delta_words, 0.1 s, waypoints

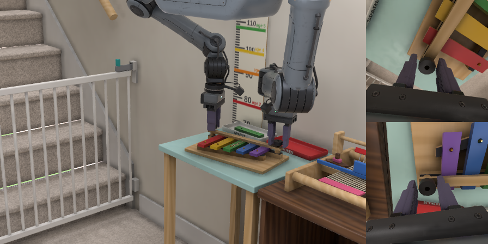R 314 553 1560, 0 100 0, -85 0 52, 38. L 114 553 1725, 0 100 0, -36 0 -93, 38. Base. Camera 622, 0 30 95, 100 -1 0

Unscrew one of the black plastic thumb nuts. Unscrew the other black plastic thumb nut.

R near 1 cw 19 L right 0 cw 22 B500500500
